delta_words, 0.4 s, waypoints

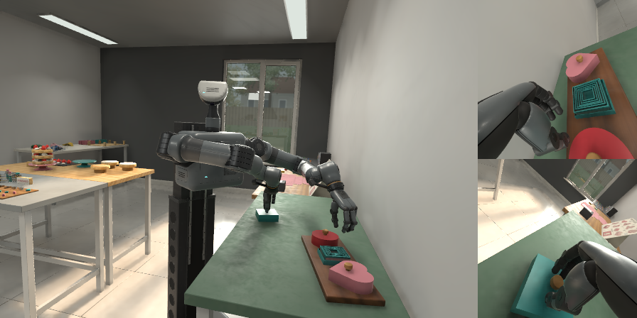R 163 426 1388, -1 100 0, 10 0 100, 33, tips 16 22 123, 26 71 125, 6 71 125, -13 40 67. L 403 369 1014, 1 100 0, -40 1 92, 32, tips 17 -22 123, 26 -71 124, 6 -71 125, -13 -40 66. Base. Camera 481, 1 13 99, 100 -5 0

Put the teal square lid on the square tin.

R right 0 cw 1 close 15t500510500i499490500m500495500r500500500 L right 16 up 3 away 12 cw 1 close 1t500500500i500500500m500501500r500500500 B500500500
